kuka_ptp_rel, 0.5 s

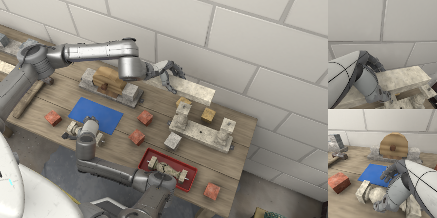R joints 37 7 -91 93 -12 -62 122, 419 244 63, -4 57 -82, 100 7 0, 65, tips 12 11 134, 25 91 135, 6 92 135, -11 92 131. L joints 69 32 -57 88 -134 53 -90, 690 -108 334, 5 -65 -76, -100 -7 -1, 52, tips 12 -12 134, 25 -81 135, 7 -81 136, -12 -81 131. Torso joints 818. Base. Camera 115 -332 1243, 43 21 -88, 46 -89 1

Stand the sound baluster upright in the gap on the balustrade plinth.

R: PTP_REL {A1 -1.41, A2 -0.65, A3 -0.92, A4 -4.73, A5 -2.55, A6 3.84, A7 1.46}
R: GRIP(50.1)
R: SET_thumb({thumb_x 1.3, thumb_y 7.0, thumb_z 0.0})
R: SET_index({index_x 0.0, index_y -9.3, index_z 0.0})
R: SET_middle({middle_x 0.0, middle_y -9.3, middle_z 0.0})
R: SET_ring({ring_x -0.3, ring_y -9.6, ring_z 0.0})
L: PTP_REL {A1 0.09, A2 0.03, A3 0.04, A4 0.02, A5 0.09, A6 0.08, A7 -0.01}
L: GRIP(37.1)
SET_torso({t1 -1.1})
